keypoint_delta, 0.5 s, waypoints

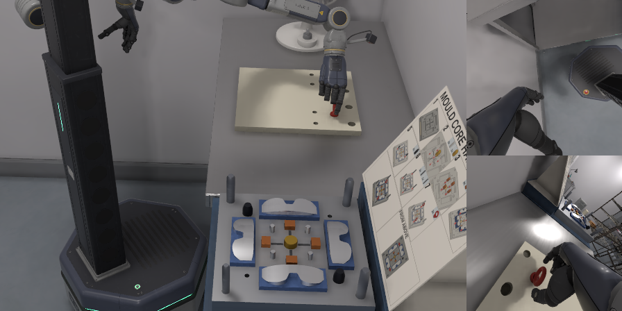R 309 1029 1559, 0 100 -1, -7 -1 -100, 37, tips 15 11 124, 15 82 125, 6 43 74, -10 41 66, -22 39 60. L -379 1024 1902, -63 73 -25, -58 -66 -48, 96, tips 15 12 123, 21 -106 124, 4 -106 125, -13 -107 122, -28 -104 102. Base. Camera 1087, 1 62 79, 100 -1 0

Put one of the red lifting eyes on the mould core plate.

R500507500500500493501501509t500506500i500495500m501500500r500500500l500500500 L500500500 B500500500
